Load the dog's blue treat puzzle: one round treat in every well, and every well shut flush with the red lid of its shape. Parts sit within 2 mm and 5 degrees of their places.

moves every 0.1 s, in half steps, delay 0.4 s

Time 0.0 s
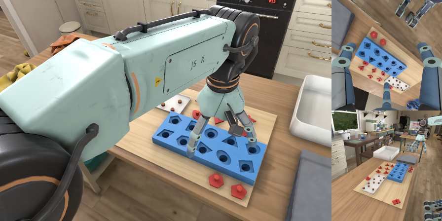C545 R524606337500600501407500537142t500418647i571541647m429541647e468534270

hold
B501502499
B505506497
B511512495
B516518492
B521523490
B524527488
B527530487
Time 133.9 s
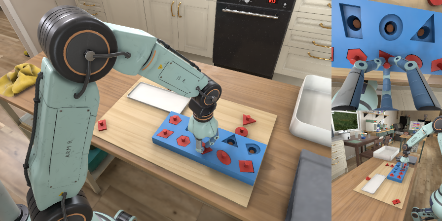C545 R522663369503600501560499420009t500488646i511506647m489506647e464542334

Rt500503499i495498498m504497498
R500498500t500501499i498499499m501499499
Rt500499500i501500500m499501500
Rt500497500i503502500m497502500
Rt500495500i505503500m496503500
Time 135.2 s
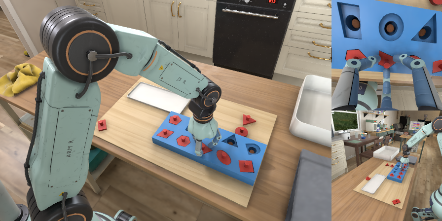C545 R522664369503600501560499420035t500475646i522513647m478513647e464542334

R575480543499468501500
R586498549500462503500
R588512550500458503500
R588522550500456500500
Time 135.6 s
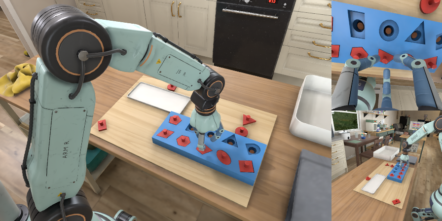C545 R524655370503600501565499424036t500474646i522513647m477513647e463541333

R584528549500458500500
R570530539500466500500
R556530530501472499500
R538528522501478499500
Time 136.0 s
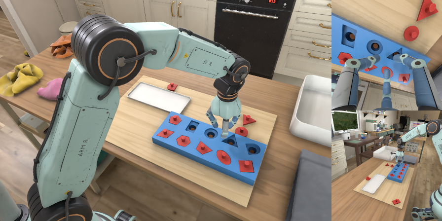C545 R542654380501600501583500444036t500474646i522513647m477513647e476550340

R523524514501486499500
R512514508501492499500
hold
hold
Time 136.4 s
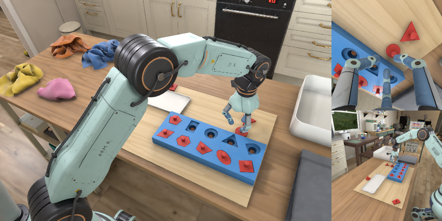C545 R557660389500600500595500469036t500474646i522513647m477513647e489564346

hold
R500510500t500504501i495497500m505497500
R501520499
R501528499t500505500i495497500
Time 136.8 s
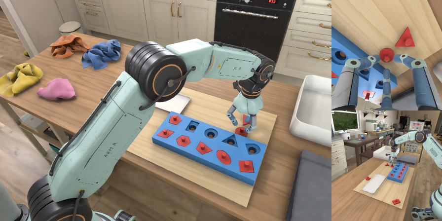C545 R561664391500600501597500476036t500474646i522513647m477513647e492568348

R500528500t500506500i495497500m505497500
R500522500t500506500i495497500m505497500
R499516499t500505500i495497500m505497500
R499508499t500506500i495497500m505497500
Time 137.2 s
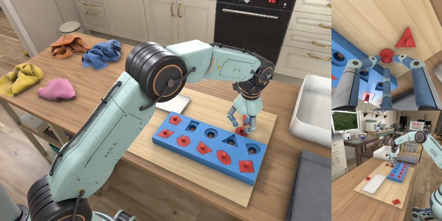C545 R561666391501600501597500476029t500477647i519511647m480511647e492569348

R500502500t500506500i495497500m505497500
Rt500506500i495497500m505497500
R500498500t500502499i496498498m503498498
R497484500t500505496i493496495m507496495
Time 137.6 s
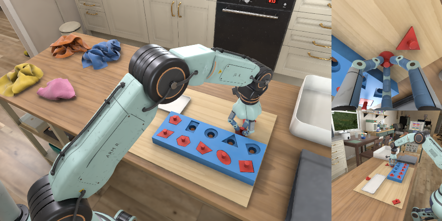C545 R561671391501600501597500476016t500484647i514508647m486508647e493571349

R494464500
R480444496t500505497
R461436492t500504498m506497497
R441446488
